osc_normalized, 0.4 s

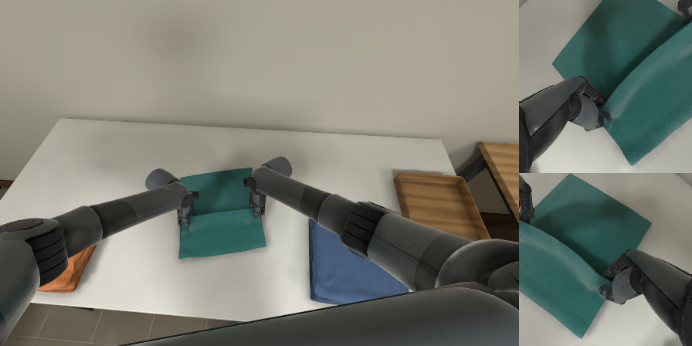R 503 -57 846, -59 21 -78, 81 14 -57, 0, tips 17 43 122, 24 58 125, 6 56 124, -13 51 121. L 501 179 845, -57 5 -82, -81 13 57, 0, tips 15 -45 121, 24 -55 124, 6 -57 125, -13 -50 121. Base. Head -9 56. Camera 120 -11 1670, 55 -9 -83, -16 -99 0

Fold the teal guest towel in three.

[0.003, 0.000, -0.004, 0.000, 0.000, 0.000, 1.00, 0.000, 0.000, 0.000, 0.000, 0.000, 0.000, 0.000, 0.000, 0.000, 0.000, 0.000, 0.000, 0.000, 0.000, 0.000, 0.000, 0.000, 0.000, 1.00, 0.000, 0.000, 0.000, 0.000, 0.000, 0.000, 0.000, 0.000, 0.000, 0.000, 0.000, 0.000, 0.000, 0.000, 0.000, 0.000, 0.000]
